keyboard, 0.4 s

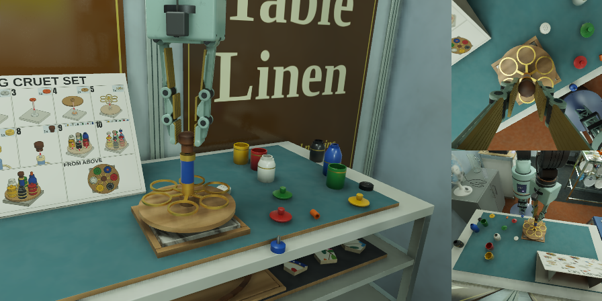R -66 176 640, 0 100 0, 98 0 -21, 33. Camera 381, 1 32 95, 100 -3 0

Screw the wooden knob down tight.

> f2 e17 x4
